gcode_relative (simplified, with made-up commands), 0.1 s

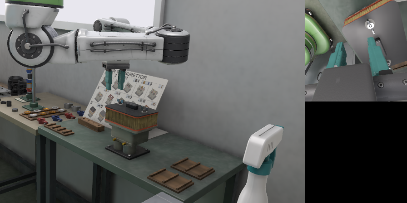R 715 99 1056, 0 0 -100, 96 -29 0, 41. Base. Camera -104 -782 1306, 75 62 -24, 65 -75 8

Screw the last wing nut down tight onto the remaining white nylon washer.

G91 G1 X-8.7 Y0.2 Z3.9 A0.0 B-0.2 C0.0 S40.5
